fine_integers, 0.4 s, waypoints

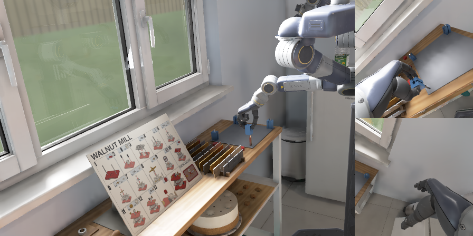R 460 -375 421, 0 0 -100, 100 0 0, 96, tips 15 -12 123, 21 106 124, 4 106 125, -13 107 122, -28 104 102. L 378 106 107, 0 0 -100, -98 -21 0, 21, tips 15 -29 124, 24 -66 125, 6 -66 125, -10 -42 56, -22 -42 51. Base. Camera -590 1290 706, 74 -59 -33, -65 -75 -10
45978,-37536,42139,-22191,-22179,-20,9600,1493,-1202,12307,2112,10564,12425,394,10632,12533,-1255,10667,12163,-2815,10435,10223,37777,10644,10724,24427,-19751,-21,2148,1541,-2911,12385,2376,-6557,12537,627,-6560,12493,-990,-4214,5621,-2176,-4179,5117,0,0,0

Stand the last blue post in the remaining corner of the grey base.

45963,-37435,42179,-22202,-22196,-17,9600,1492,-1200,12307,2112,10562,12425,393,10631,12533,-1256,10666,12164,-2815,10434,10224,37958,9886,10687,24685,-19430,-43,703,1640,-4036,12079,2319,-5904,12312,555,-6032,12285,-1039,-4165,5672,-2118,-4094,5180,-3,6,0
